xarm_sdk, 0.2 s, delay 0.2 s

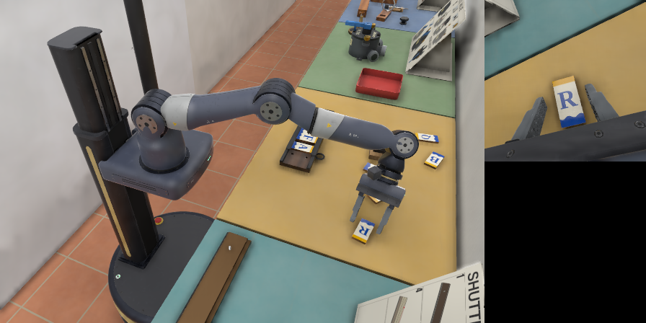R 708 -51 34, -14 -59 -80, -98 21 1, 60. Base. Camera 635 -730 795, -28 69 -67, 93 37 -1
arm.set_servo_cartesian([708.3, -51.4, 34.2, 179.1, -37.0, -101.5])
arm.set_gripper_position(464)
base.move(0.0, 0.0, 0.0)

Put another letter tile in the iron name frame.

arm.set_servo_cartesian([709.9, -55.5, 17.8, 179.2, -36.9, -101.8])
base.move(0.0, 0.1, 0.0)
